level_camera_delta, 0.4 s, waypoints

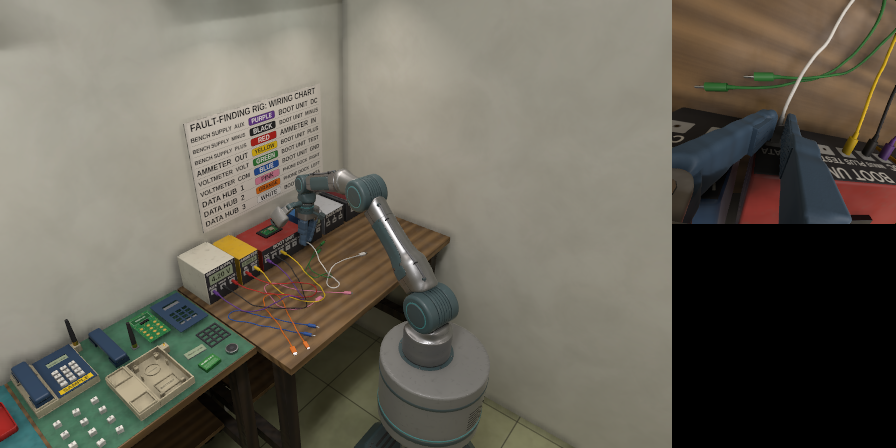R -145 1033 1611, -9 99 -12, -65 -15 -75, 10. Base. Camera 1087, -1 51 86, 100 1 0

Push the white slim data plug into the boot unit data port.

R502501498500500500495 B500500500
